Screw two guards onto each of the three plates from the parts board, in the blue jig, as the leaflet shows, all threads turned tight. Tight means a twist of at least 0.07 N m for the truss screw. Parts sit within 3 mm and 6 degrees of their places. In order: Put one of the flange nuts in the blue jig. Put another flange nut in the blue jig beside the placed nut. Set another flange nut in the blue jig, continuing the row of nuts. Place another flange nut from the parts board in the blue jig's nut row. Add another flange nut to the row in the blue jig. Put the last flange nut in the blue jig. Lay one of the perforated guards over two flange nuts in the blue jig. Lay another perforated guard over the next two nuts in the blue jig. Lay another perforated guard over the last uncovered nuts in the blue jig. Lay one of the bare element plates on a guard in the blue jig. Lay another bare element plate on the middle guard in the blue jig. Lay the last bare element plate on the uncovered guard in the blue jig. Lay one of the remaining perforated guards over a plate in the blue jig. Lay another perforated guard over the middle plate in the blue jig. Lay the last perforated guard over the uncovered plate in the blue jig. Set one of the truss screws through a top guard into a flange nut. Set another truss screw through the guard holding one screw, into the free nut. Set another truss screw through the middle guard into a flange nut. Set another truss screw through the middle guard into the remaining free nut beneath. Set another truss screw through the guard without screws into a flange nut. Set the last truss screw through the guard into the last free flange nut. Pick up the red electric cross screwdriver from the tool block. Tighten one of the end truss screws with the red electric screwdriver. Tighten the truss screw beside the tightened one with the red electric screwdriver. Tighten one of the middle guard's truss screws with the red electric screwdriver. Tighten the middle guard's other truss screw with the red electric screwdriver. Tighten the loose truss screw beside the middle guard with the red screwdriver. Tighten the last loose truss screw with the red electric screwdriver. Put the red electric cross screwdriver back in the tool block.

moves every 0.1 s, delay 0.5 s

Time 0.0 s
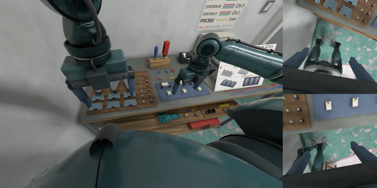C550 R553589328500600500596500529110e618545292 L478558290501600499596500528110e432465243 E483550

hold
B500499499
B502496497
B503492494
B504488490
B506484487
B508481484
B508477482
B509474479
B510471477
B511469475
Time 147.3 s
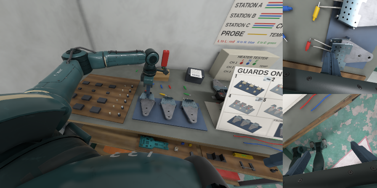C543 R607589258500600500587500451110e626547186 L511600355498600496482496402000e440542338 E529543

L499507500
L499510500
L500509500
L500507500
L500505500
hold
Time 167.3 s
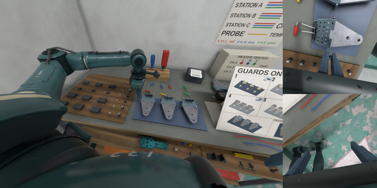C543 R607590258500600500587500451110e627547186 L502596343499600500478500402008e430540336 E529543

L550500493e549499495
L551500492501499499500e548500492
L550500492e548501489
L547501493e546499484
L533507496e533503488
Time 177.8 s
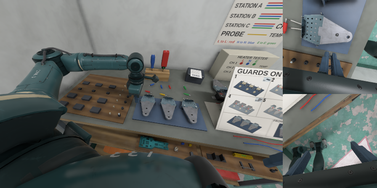C543 R607590258500600500587500451110e627547186 L500596336499600500479500402008e428540335 E529543

L550500502
L547501501
L534506501
L519511501
L507509501e507500499
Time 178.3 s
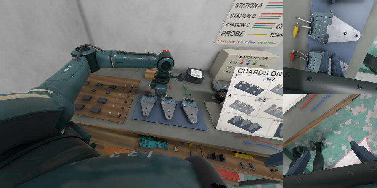C543 R607590258500600500587500451110e627547186 L528596336500600499480499402008e456540339 E529543

Le501497500
L499499501500499500500
hold
L500500500
L500501500
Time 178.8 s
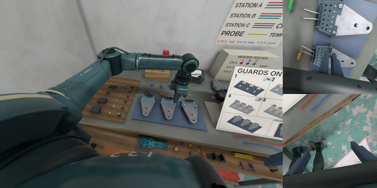C543 R607590258500600500587500451110e626547186 L547599336500600500481500402008e471541337 E529543

L500503500
L500503500
L500503500
L500503500
L500503500
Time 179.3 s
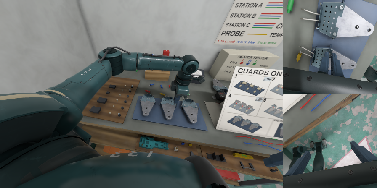C543 R607589258500600500587500451110e627547186 L547599336500600500482500402008e471541337 E529543

hold
L500501501
L499502501
hold
L500501500
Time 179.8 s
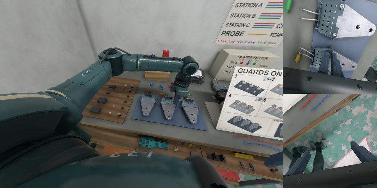C543 R607589258500600500587500451110e627547186 L547601336500600500482500402008e471542337 E529543

L500501500
hold
hold
L500503500
L500506500
L500506500
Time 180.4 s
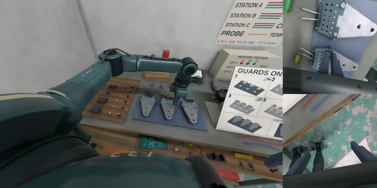C543 R607589258500600500587500451110e627547186 L547602337500600500482500402008e471542337 E529543

L500504500
L500503500
L500502500
hold
hold
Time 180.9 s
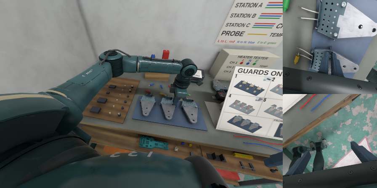C543 R607589258500600500587500451110e627547186 L547604337500600500482500402008e471543337 E529543

L500501500500500500510
L500501500500500500506
hold
hold
L500497500
L500493500
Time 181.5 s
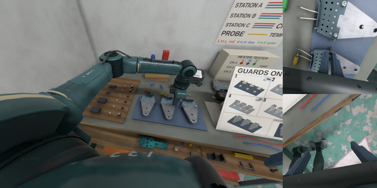C543 R607589258500600500587500451110e627547186 L547605337500600500482500402012e471544337 E529543

L493489502500500500504
L482486506
L470489510500501500500
L458495515
L451499517e453497504
L449500518e451497500
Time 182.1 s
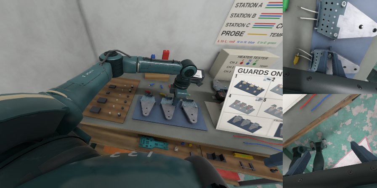C543 R607589258500600500587500451110e626547186 L546603337500600500482500402014e470543337 E529543

L449500517500501501500e453499497
L449501517e454500494
L450501518499501500500e455500491
L449500518500501500500e457500488
L450500518500501501500e460500486
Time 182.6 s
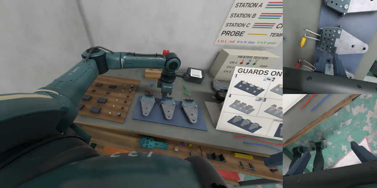C543 R607590258500600500587500451110e627547186 L526599344501600500481500402018e447541339 E529543

L451500519e464499485
L458501527
L470502538500501501500
L484507535
L494514522
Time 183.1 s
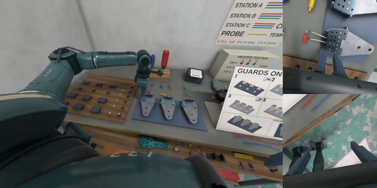C543 R607590258500600500587500451110e627547186 L498599354501600500479500402018e423541333 E529543

L498514510501500500500
hold
L500501500
hold
hold
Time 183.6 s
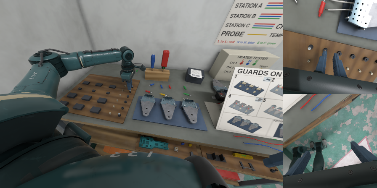C543 R607590258500600500587500451110e626547186 L481602370500600499478499403018e417542331 E529543

L501505500
L501509500
L501509500
L500506500
L500503500
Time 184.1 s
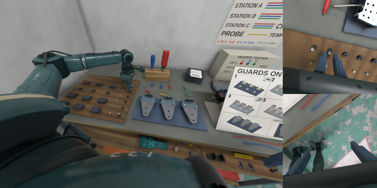C543 R607590258500600500587500451110e627547186 L481605372500600500478500403018e417543331 E529543

hold
L500500500500500500482
hold
hold
hold
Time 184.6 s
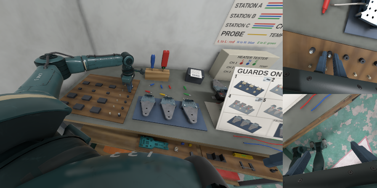C543 R607590258500600500587500451110e627547186 L481608372500600500478500403018e418544331 E529543

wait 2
L500490500
L500480499
L501474493
L504475485
Re500500501 L512483473500499500500e498492499
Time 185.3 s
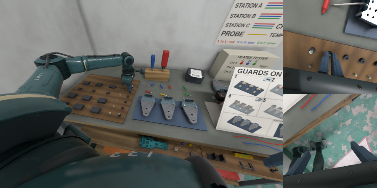C543 R607590258500600500587500451110e627547186 L481608372500600500478500403008e418544331 E529543

L522494463e502494501
L534499467499499500500
L543500475
L548500479
L548500481500499499500
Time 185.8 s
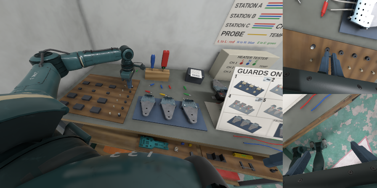C543 R607590258500600500587500451110e627547186 L482597367500600500478500402008e416540330 E529543

L549500481e543499511
L549500480500499500500e543496508
L548500481
L545501482
L532506487500499499500
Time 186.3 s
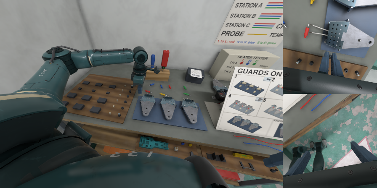C543 R607590258500600500587500451110e626547186 L504596351499600500479500402008e432540336 E529543

L517512493
L506509498
L502503499
hold
hold
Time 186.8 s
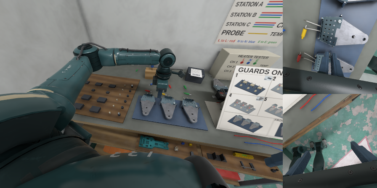C543 R607589258500600500587500451110e626547186 L529596341499600500481500402008e455539339 E529543

hold
hold
L499500500
hold
L499500500
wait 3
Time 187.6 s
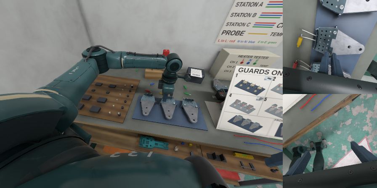C543 R607589258500600500587500451110e627547186 L532599339500600500482500402008e456540339 E529543

L500502500
L500505501
L500506501
L500506500
hold
L500501500
hold
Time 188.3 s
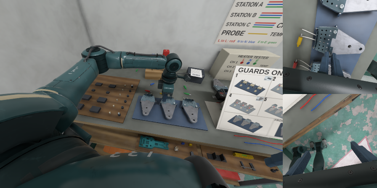C543 R607589258500600500587500451110e627547186 L531599339500600500482500402008e456541339 E529543

hold
L500503500
L500505500
L500506500
L500505500
L500503500
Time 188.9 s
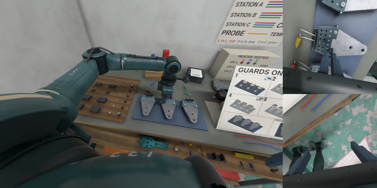C543 R607589258500600500587500451110e627547186 L531601340500600500482500402008e456542339 E529543

L500502500
hold
hold
L499502500500500500510
L499502500500500500506
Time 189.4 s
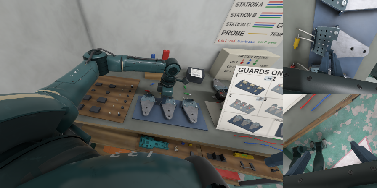C543 R607589258500600500587500451110e627547186 L531604340500600500482500402008e456543339 E529543

hold
hold
L500497500
L500493500
L495488499500500500504
L484486496
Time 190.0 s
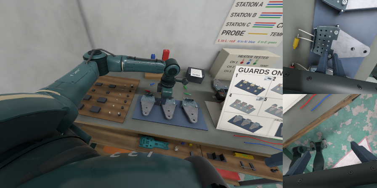C543 R607589258500600500587500451110e627547186 L531604339500600500482500402014e456543339 E529543

L471489492500501500500
L459495488
L452499486500501500500
L450501486499501500500e451498491
L450501486
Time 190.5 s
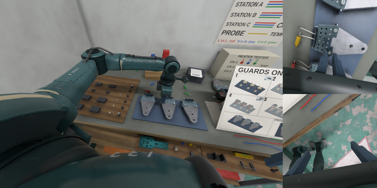C543 R607589258500600500587500451110e626547186 L528600339500600500482500402018e452541339 E529543

L451500486499501501500
L450501486
L450501486500501501500
L451501486500501500500
L453502487
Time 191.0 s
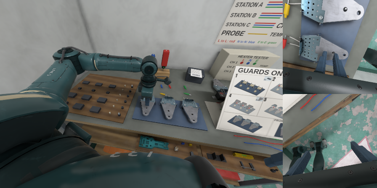C543 R607589258500600500587500451110e627547186 L502599332501600500480500402018e427541335 E529543

L463507490500501501500
L479515494
L492515498
L497507500
hold
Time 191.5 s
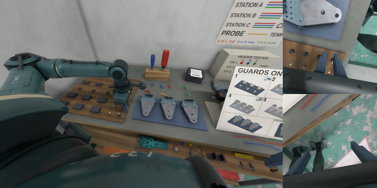C543 R607589258500600500587500451110e627547186 L475599325501600500478500402018e400541319 E529543

hold
hold
L500504500
L499508500
L499509500
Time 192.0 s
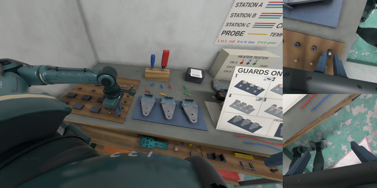C543 R607589258500600500587500451110e627547186 L469604323500600500478500403018e395542314 E529543

L500506500
L500503500
hold
hold
L500500500500500500482
hold
